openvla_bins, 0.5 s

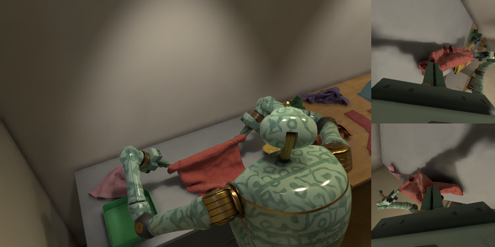R 279 73 1451, -57 79 23, 81 48 33, 3. L -93 190 1333, 67 26 69, 61 -73 -32, 4. Base. Camera 1152, -6 -76 -64

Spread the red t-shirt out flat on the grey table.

123 148 165 123 148 124 11 123 148 165 112 119 126 3 128 128 128
